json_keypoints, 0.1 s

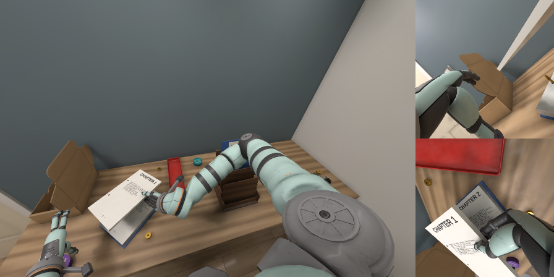R 471 -48 134, 87 49 -2, -5 6 -100, 2, tips 13 32 104, 19 46 105, 6 46 105. L 502 186 100, 64 -6 -77, -76 7 -64, 81, tips 13 25 95, 18 -104 95, 3 -104 96. Base. Camera 110 -52 645, 62 -49 -61, -59 -81 5
{"right": {"points": [366.8, -106.3, 135.9, 472.0, -48.2, 144.5, 470.9, -47.0, 122.9], "thumb": [12.6, 32.0, 103.9], "index": [18.7, 46.0, 105.2], "middle": [5.8, 46.5, 105.2]}, "left": {"points": [424.7, 193.1, 191.9, 463.2, 189.8, 67.6, 540.0, 182.8, 132.3], "thumb": [13.2, 25.5, 94.7], "index": [17.6, -103.9, 94.8], "middle": [3.2, -104.4, 96.0]}, "base": [0.0, 0.0, 0.000]}

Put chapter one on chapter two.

{"right": {"points": [367.7, -96.6, 123.1, 475.1, -42.3, 127.4, 473.3, -40.9, 107.5], "thumb": [18.3, 67.0, 81.4], "index": [15.5, 26.8, 95.1], "middle": [3.5, 28.1, 94.2]}, "left": {"points": [424.6, 193.2, 191.9, 463.2, 190.0, 67.7, 539.8, 182.8, 132.4], "thumb": [13.2, 25.7, 94.6], "index": [17.7, -103.4, 95.4], "middle": [3.2, -104.4, 95.9]}, "base": [-0.1, 0.1, 0.000]}
